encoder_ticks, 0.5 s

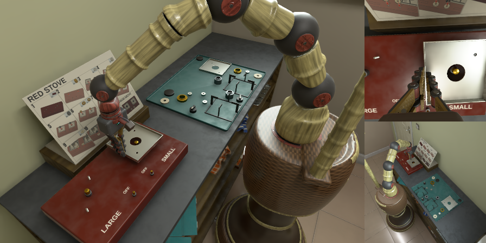R joints -23 31 22 76 0 50 37, 648 266 128, 0 0 -100, -24 -97 0, 2. Torso joints 257. Base. Camera 235 768 816, 24 -70 -67, -95 -31 -2
1783,2401,2300,2917,2047,2617,2474,2,257,0,0,2048

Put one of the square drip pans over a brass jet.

1785,2400,2301,2917,2044,2618,2474,0,257,0,0,2048
